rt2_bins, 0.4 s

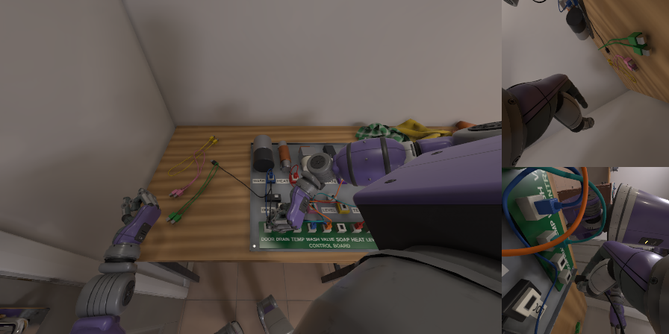R 247 -184 907, 36 68 -63, -88 47 0, 4, tips 17 33 124, 16 59 125, 7 45 63, -10 43 56. L 458 137 1000, 98 21 4, -21 98 -5, 12, tips 15 -27 124, 15 -66 125, 6 -43 74, -10 -40 66. Base. Head -28 50. Camera 98 -36 1409, 57 -30 -77, -47 -88 0

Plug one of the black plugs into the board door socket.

0 129 128 127 128 128 128 255 127 124 130 127 133 129 128 128 130 128 127 129 128 128 128 128 128 128 222 128 128 128 128 128 128 128 128 128 128 128 128 128 128 128 128 128
